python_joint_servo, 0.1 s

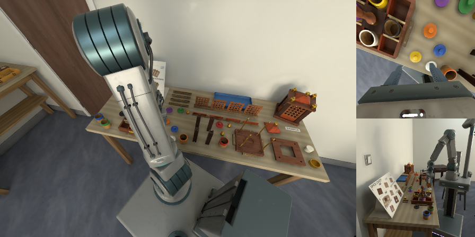R joints 11 16 -30 140 21 24 -19, 316 -199 124, 4 -2 -100, -64 -77 -1, 74. Torso joints 559. Base. Head -55 52. Camera -33 89 743, 36 -50 -79, -82 -58 0
arm.servo_j([0.184, 0.285, -0.525, 2.449, 0.367, 0.424, -0.328])
arm.gripper.move(0.074)
torso.move(0.559)
base.move(0.000, 0.000, 0.000)
head.move(-0.953, 0.907)

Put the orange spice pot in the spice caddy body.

arm.servo_j([0.374, 0.308, -0.478, 2.493, 0.346, 0.407, -0.617])
